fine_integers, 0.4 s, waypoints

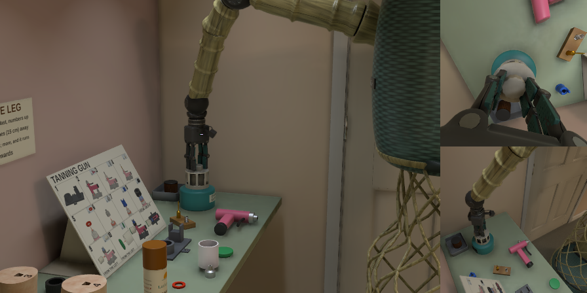R 737 -506 163, 1 -1 -100, 73 69 0, 39. Camera 470 1517 658, 9 -97 -21, -100 -9 0
73651,-50605,16303,12403,28785,-43,3887

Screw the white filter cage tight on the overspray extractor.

73576,-50549,16601,11027,29343,-31,5405
